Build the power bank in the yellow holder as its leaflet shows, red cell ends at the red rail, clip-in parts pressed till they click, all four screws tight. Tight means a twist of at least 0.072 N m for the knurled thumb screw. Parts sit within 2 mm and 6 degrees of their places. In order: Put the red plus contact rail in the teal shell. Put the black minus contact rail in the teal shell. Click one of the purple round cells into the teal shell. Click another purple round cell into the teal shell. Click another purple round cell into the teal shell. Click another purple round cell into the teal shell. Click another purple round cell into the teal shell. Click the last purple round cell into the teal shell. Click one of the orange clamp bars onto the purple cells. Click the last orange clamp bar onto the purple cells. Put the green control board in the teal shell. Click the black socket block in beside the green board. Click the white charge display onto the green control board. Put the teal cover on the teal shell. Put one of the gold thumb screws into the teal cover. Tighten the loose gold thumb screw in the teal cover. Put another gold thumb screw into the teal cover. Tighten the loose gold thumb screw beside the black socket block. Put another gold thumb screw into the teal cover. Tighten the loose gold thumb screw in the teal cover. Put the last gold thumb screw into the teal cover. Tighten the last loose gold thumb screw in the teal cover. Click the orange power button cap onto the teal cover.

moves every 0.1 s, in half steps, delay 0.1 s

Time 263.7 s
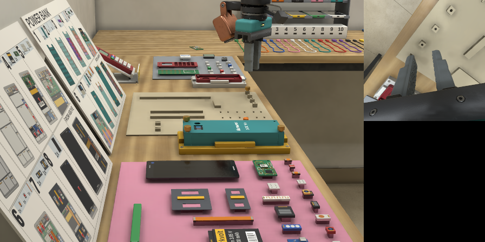C518 R540581600500600500455500411024

R501540542502468499500
R501522523
hold
R501502502
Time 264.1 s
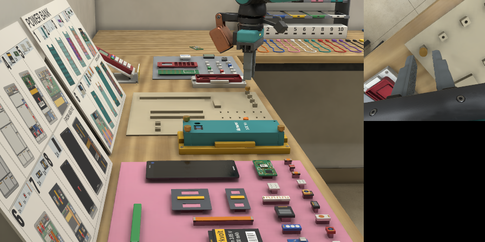C518 R540586605500600500467500406024

hold
hold
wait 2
R501502497
R499510496
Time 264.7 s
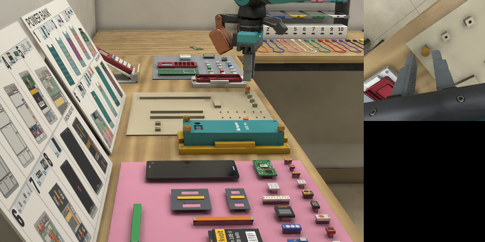C518 R540587605500600500468500405024

R499520496
R499526496
R501528497
R502526499
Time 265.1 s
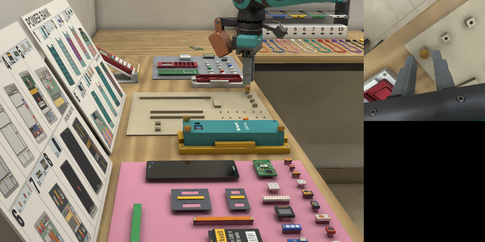C518 R540590605500600500468500405024

R502518499
R501510497
R501502497
hold
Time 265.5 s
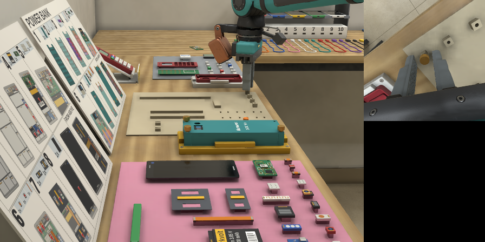C518 R540593605500600500468500405024

hold
R501496497501500502476
hold
hold
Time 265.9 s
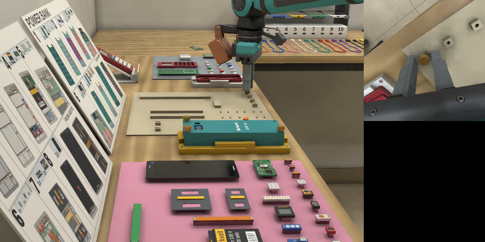C518 R540593605500600500468500405012

R502496499500500500500
hold
hold
hold
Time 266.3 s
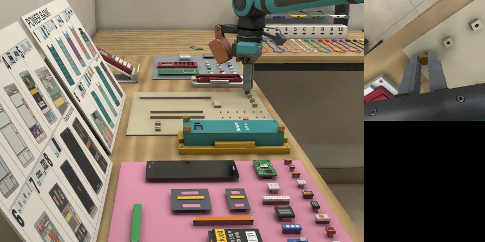C518 R540593605500600500468500405012

hold
R501484497
R501468497
R501440496
R502416493500498500500
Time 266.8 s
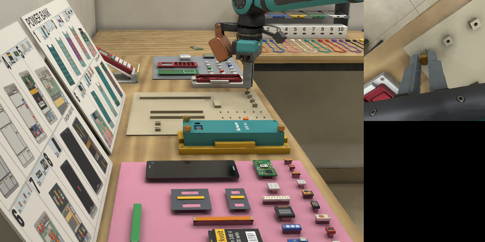C518 R540589605500600500468500405012

R503398484500490500500
R504392469500478500500
R504398444500456500500
R506412415500434500500
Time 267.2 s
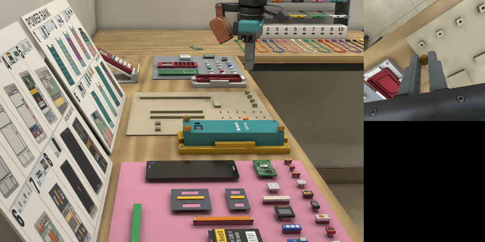C518 R540573600500600500481500402012

R507434387500412500500
R508458367500398500500
R507476356500390500500
R508488352500386500500
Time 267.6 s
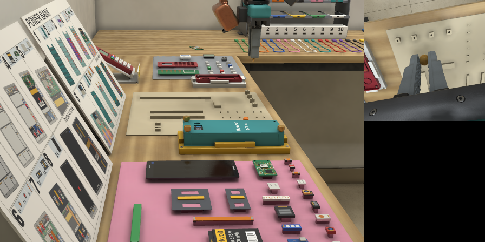C518 R541567584500600501525501403012

R508492349498382499500
R508494349498382499500
R509494347498380499500
R509494348500382500500
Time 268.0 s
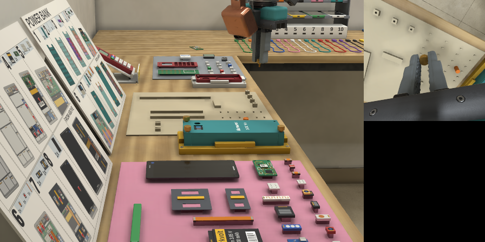C518 R542567561500600501577500436012

R508494347500382500500
R508494349498382501500
R510500352498384501500
R509510357498388500500
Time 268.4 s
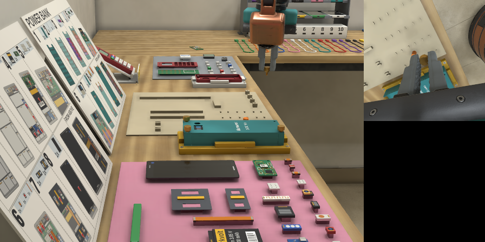C518 R543566538500600501600500494012

R508532373500402500500
R507552394500418500500
R505570423500440500500
R505576449498460499500
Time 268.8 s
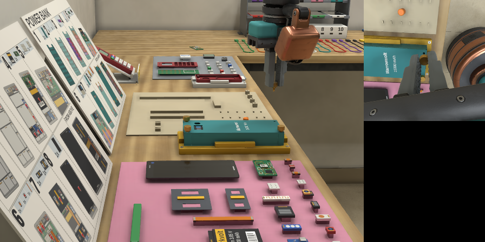C518 R544573521499600501592500540012

R504566471498478499500
R503550486
R502528492500496500500
R502514496
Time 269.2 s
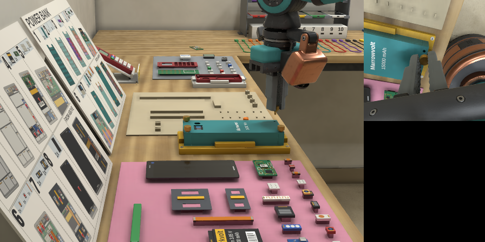C518 R544582518500600500587500549012

hold
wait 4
R501498498
R501500498
R501506498
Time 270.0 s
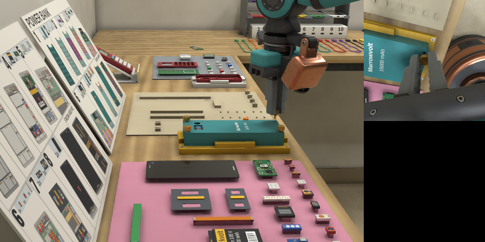C518 R544583518500600500587500549012

R501510498
R501514498
R501514498
R501510498
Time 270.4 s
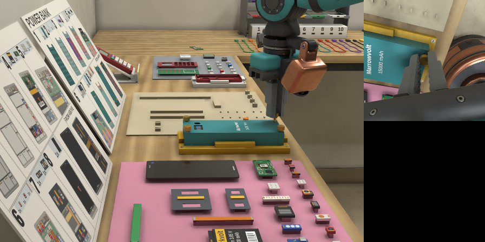C518 R544585518500600500587500549012

hold
hold
R501500498500544500500
R501500498500590500500
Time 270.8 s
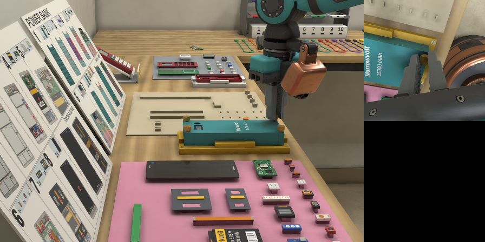C518 R544586518500600500589500546012

R501500498500630500500
R501500498500648500500
R500500498500654500500
R502500498500656500500
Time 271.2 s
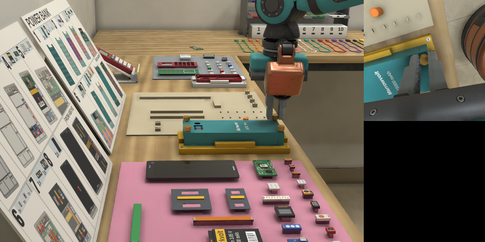C518 R544586518500600500597500478012

R501500498500656500500
R501500497500656500500
R500500497500656500500
R503500497500656500500
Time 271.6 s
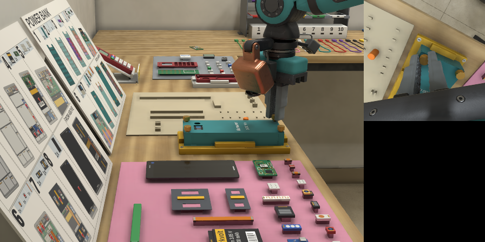C518 R544586518500600500551500414012

R502500497500656500500
R501500496500656500500
R502500496500656500500
R502500496500656500500
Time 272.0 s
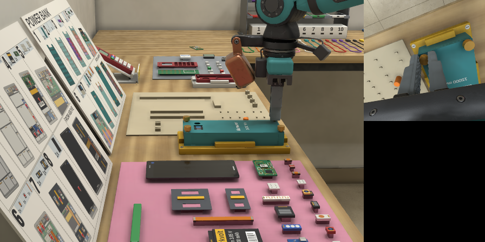C518 R544586518500600500472500404012

R501500498500656500500
R501500497500656500500
R502500496500656500500
R501498496500658500500
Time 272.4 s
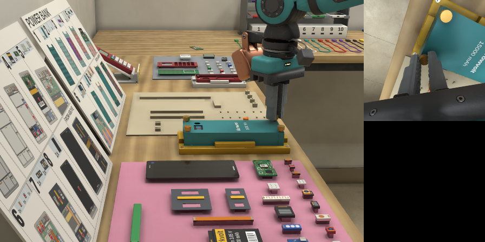C518 R544586518500600500411500455012

R502498496500658500500
R501498496500656500500
R500498496500656500500
R501498496500656500500
